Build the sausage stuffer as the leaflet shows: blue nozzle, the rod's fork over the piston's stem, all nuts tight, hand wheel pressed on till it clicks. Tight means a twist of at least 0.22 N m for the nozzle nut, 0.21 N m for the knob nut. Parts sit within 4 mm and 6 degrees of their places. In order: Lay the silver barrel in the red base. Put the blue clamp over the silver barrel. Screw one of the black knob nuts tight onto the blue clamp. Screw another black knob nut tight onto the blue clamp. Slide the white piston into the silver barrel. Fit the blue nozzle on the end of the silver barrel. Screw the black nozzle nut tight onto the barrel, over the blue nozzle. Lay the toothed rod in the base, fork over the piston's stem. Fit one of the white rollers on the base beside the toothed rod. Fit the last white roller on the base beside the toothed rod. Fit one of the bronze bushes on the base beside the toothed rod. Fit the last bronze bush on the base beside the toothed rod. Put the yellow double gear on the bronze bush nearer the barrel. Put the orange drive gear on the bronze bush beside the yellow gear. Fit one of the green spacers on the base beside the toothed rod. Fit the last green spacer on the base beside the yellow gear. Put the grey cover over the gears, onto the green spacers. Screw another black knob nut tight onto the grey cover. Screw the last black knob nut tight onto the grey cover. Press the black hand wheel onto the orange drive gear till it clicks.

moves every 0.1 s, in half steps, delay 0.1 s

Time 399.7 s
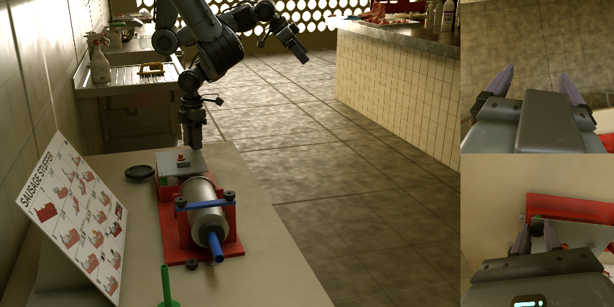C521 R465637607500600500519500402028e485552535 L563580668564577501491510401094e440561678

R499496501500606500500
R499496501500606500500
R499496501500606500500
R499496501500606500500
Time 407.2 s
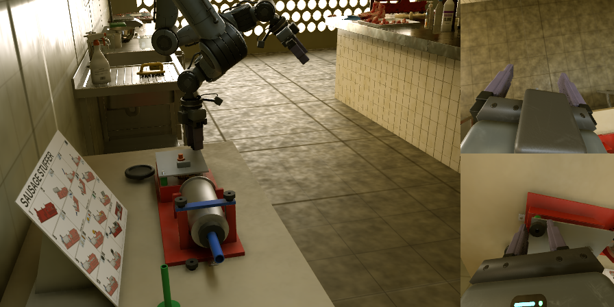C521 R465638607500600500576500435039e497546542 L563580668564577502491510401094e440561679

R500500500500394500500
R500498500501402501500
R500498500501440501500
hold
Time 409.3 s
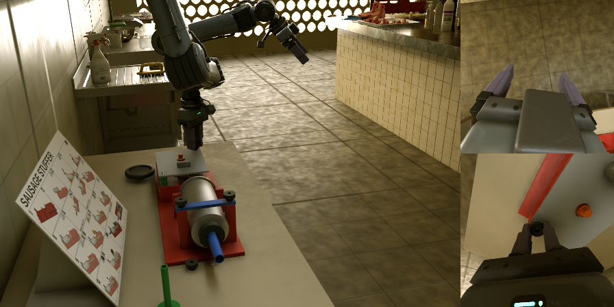C521 R465638607500600500419500441027e467558529 L562580668564577501491510401094e440561678

R500500500500604500500
R500500500500606500500
R500500500499606501500
R500500500499604501500
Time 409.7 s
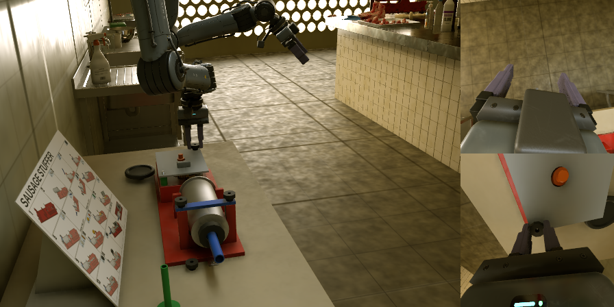C521 R465638607500600500402500518027e453560525 L562580668564577501491510401094e440561678

R500500500500604500500
R500500500500606500500
R501500499500600500500
R500498500500574500500
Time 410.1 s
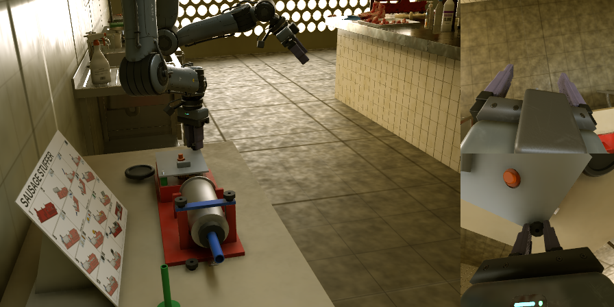C521 R465638607500600500436500577027e445560523 L562580668564577502491510401094e440561678

R500498500500548500500
R500498500500536500500
R500498500500534500500
R501498499500534500500
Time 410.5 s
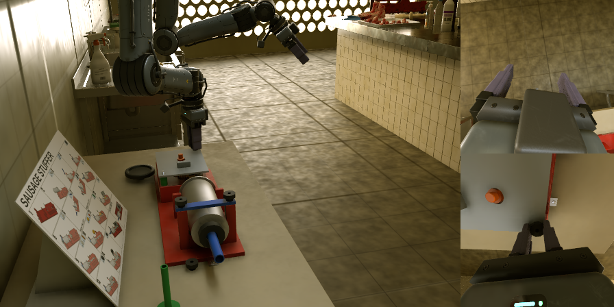C521 R465638607500600500467500595027e442560523 L563580668564577502491510401094e440561679

R500498500500534500500
R500498500500534500500
R500498500500534500500
R500498500500536500500
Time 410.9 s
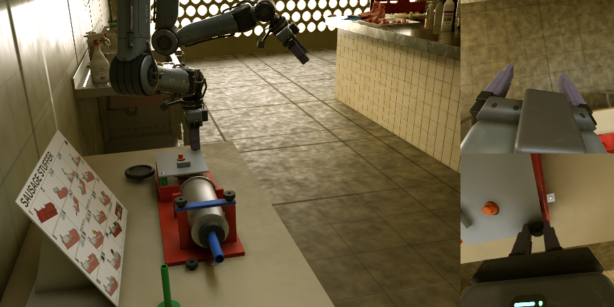C521 R465638607500600500494500600027e440560523 L563580668564577502491510401094e440561679

R500498500500536500500
R500498500500534500500
R500498500500540500500
R500498500500566500500
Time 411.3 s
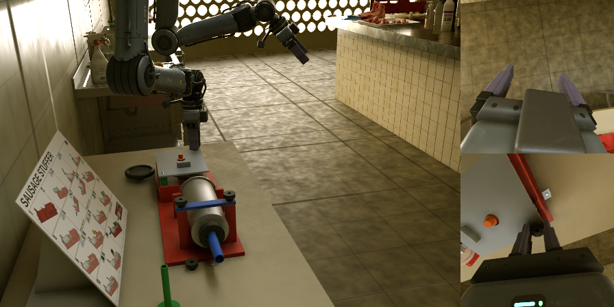C521 R465638607500600500519500598027e438560524 L563580668564577502491510401094e440561679

R500498500500592500500e489500509
R500498500500602500500
R500498500500602500500
R500500500500470500500
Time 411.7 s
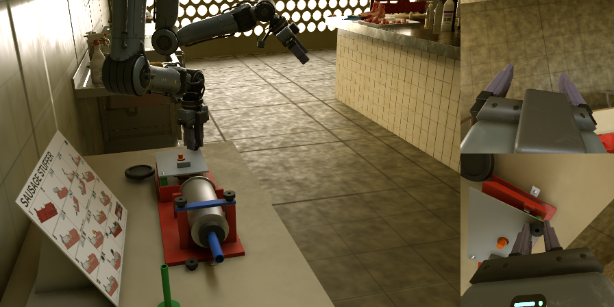C521 R465638607500600500577500564027e434560527 L563580668564577502491510401094e440561679

hold
hold
hold
hold
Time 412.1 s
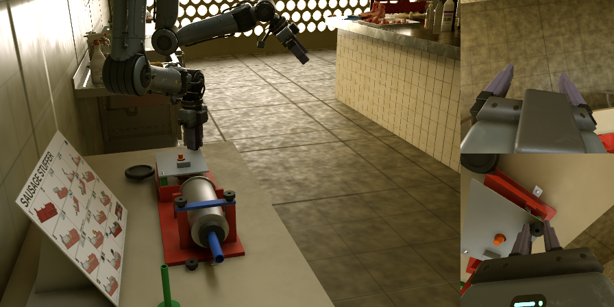C521 R465638607500600500557500582027e436560525 L563580668564577502491510401094e440561679

R500500500500522500500
R500500500500548500500
R500500500500560500500
R500500500500562500500
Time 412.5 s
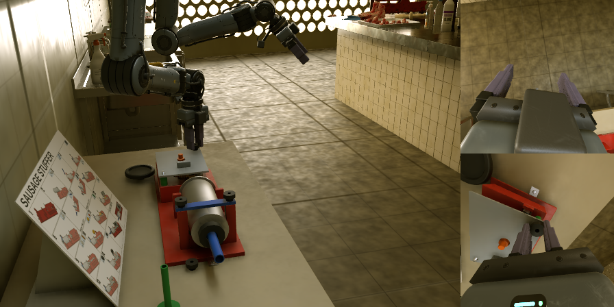C521 R465638607500600500577500564027e434560527 L563580668564577502491510401094e440561679

R500500500500562500500
R500500500500558500500
R500500500500540500500
hold
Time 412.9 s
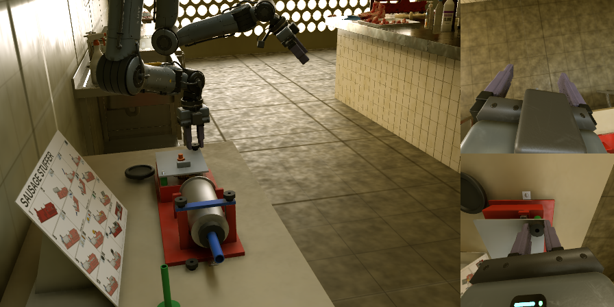C521 R465638607500600500595500531028e431560529 L563580668564577502491510401094e440561679

hold
R501500499500502500510
R501500499500502500508
hold
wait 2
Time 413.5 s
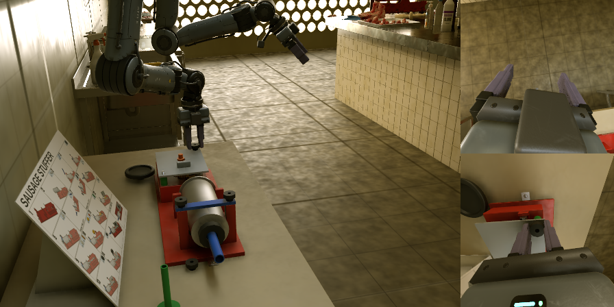C521 R465638607500600500595500530038e431560530 L563580668564577502491510401094e440561679

R499500501
hold
hold
hold
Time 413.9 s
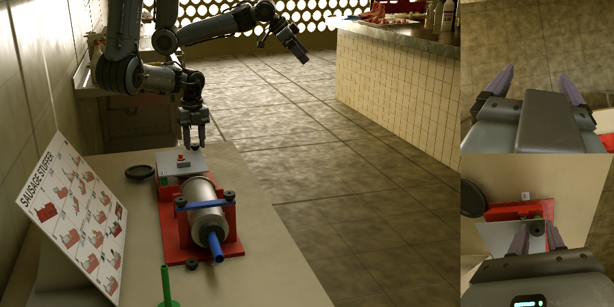C521 R465638607500600500595500530036e431560530 L563580668564577502491510401094e440561679

R500488500
R500474500
R501460499500498500500
R501452499500496500500
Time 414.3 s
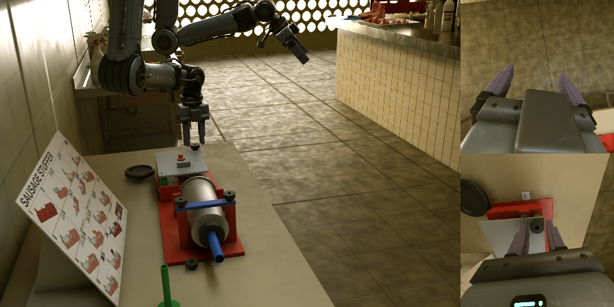C521 R465632607500600501595500530036e434560527 L563580668564577502491510401094e440561679

R500454500
R500464500
R499480499
hold
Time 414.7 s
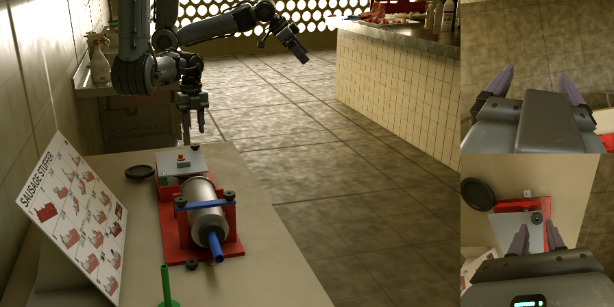C521 R465625607500600501595500531036e441560524 L563580668564577502491510401094e440561679

R499500501
hold
B500501499
B497508491
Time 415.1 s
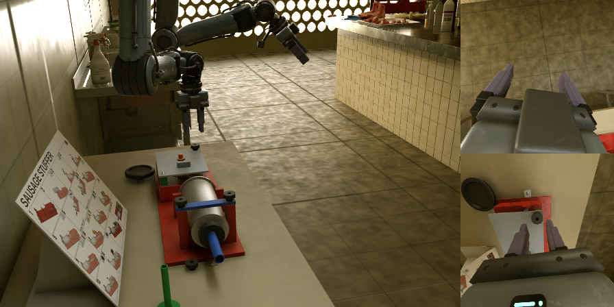C521 R465625607500600500595500531036e441560524 L563580668564577501491510401094e440561679

B493521477
B490536462
B486547451
B483551446
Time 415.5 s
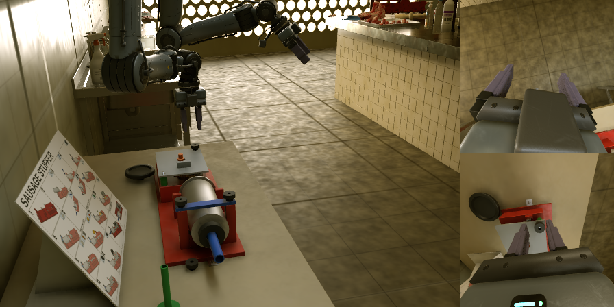C521 R462625619500600501598500521036e429560539 L566580669564577495480510402094e445561693

B482550446
B484544452
B487533463
B492519478
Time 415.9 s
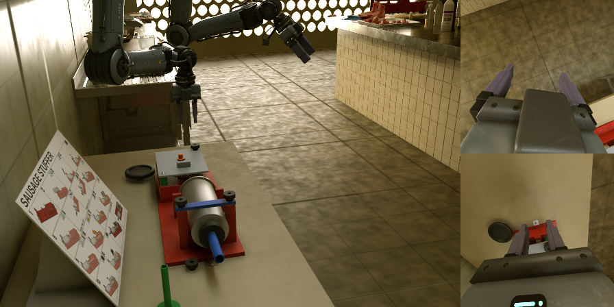C521 R458625637500600501600500507036e414560561 L568580671563577486466510406094e452561712

hold
hold
hold
hold
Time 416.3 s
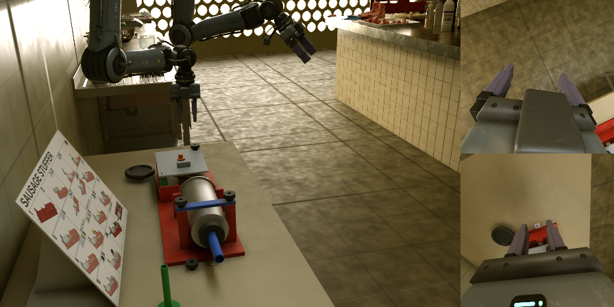C521 R458625637500600500600500505036e413560563 L568580670562577485465510407094e453561712

hold
hold
R517490485499502499500
R533478468494502497500
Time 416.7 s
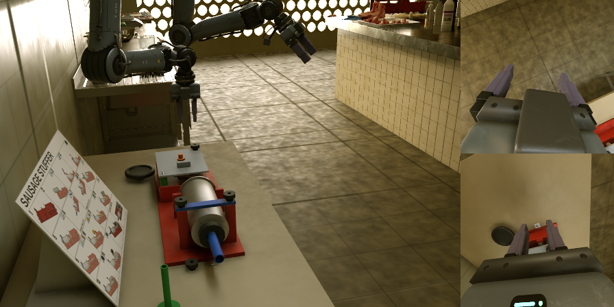C521 R459624636500600500600500505036e414560562 L568580671562577485465510407094e453561712

R554466449493504496500
R566458439490504496500
R570454434490504496500
R572454433489506495500
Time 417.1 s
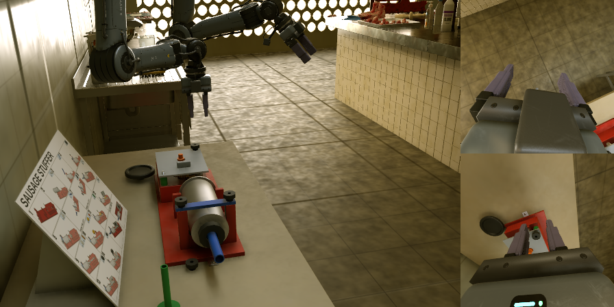C521 R475614622504600492600496502036e422558555 L568580671563577485465510407094e453561713

R569456430489506495500
R569460427490506496500
R566464422490506496500
R561468417490506496500
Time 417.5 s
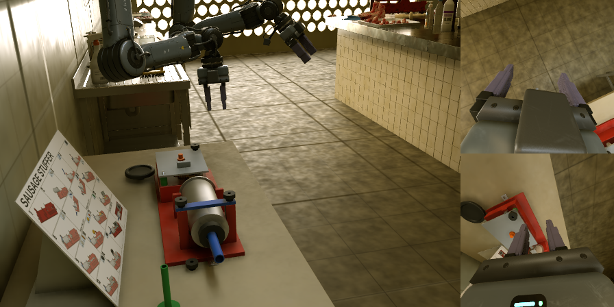C521 R488606607507599486600493498036e429555548 L568580671562577485465510407094e453561713

R558476412490508499500
R554482408490508499503
R550486407490508499500
R545488402490508499500
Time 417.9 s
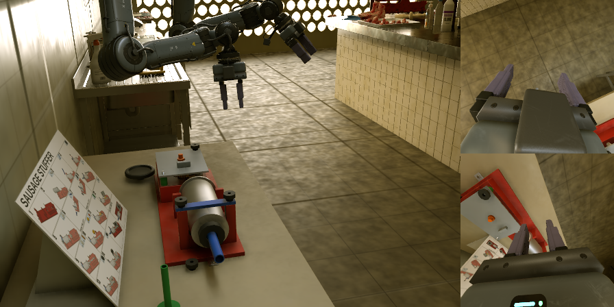C521 R501601585506597477599492492036e430553544 L568580671562577485465510407094e453561713

R541490401492508500500
R535492398492508500500
R528494397493508502500
R522496395493510502500
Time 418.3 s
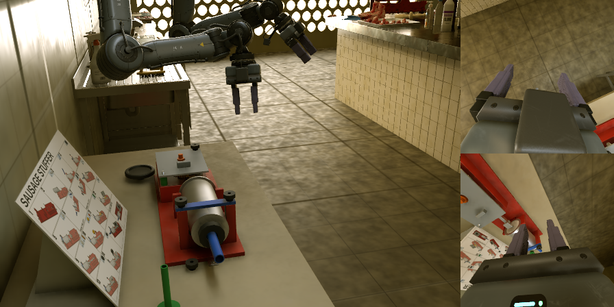C521 R508599565504596473599492487039e428552542 L568580671562577485465510407094e452561712

R515498396496510502500
R508500395496510502500
R502502395496510502500
R498502394497510503503
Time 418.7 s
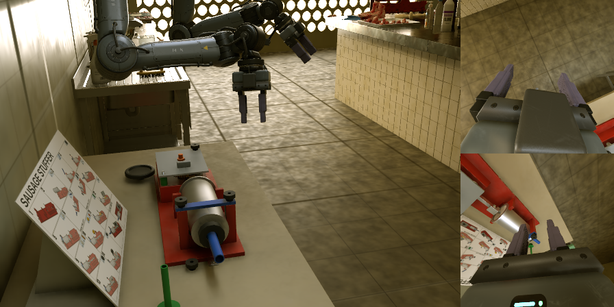C521 R510599538500595470597493478039e426553543 L568580671562577485465510407094e452561712

R491502396500512503500
R481504397500512503500
R473506400503512503500
R467508401503512503500
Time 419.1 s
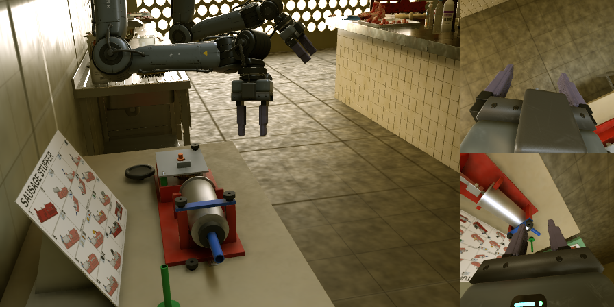C521 R506600516495596472595496469042e424554546 L568580671562577485465510407094e452561712

R460514405504512501500
R455520411507512501500
R448530418508514500500
R443538424510514498500
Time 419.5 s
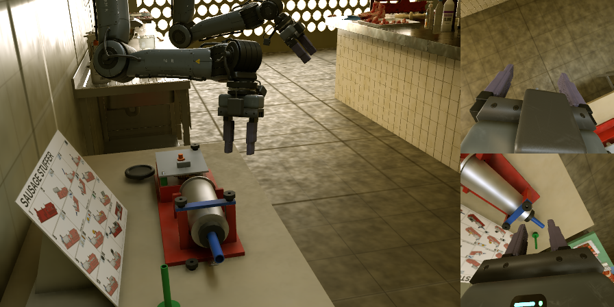C521 R495606496492597479591498460042e426557552 L568580671562577485465510407094e453561713

R440552435511512497500
R443564447511512497500
R446576461511512497500
R450582469511510494503
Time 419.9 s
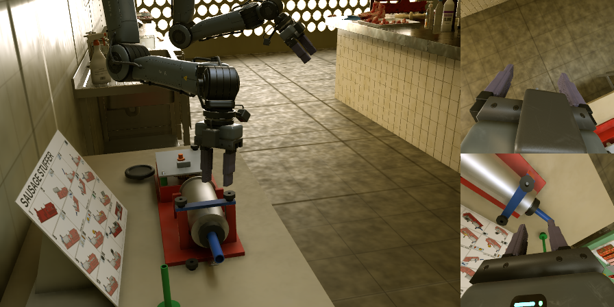C521 R484619486493599488588500452042e433559560 L568580671562577485465510407094e453561713

R453588477510508493500
R456592483510508493500
R459594486510508493500
R464588486508508494500
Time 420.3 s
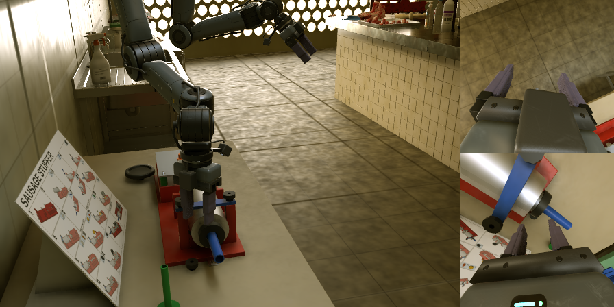C521 R472642481498600498584500446045e442558561 L568580671562577485465510407094e453561713

R478566491505506494500
R493542496
R500520500
hold
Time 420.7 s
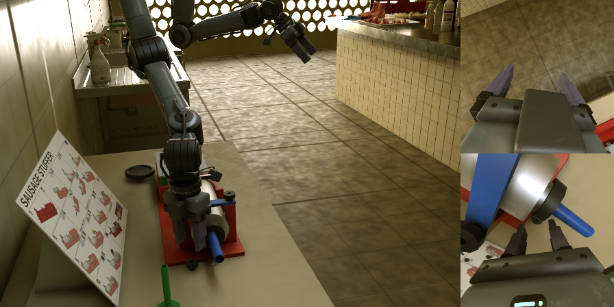C521 R470650480500600500583500445045e445556557 L568580671562577485465510407094e453561713

hold
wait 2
R500502500
R500502497
hold
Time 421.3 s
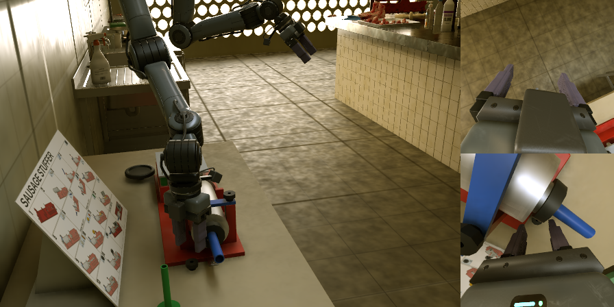C521 R470650480500600500583500445045e445555556 L568580671562577485465510407094e453561713

hold
hold
R500516500
R500534500
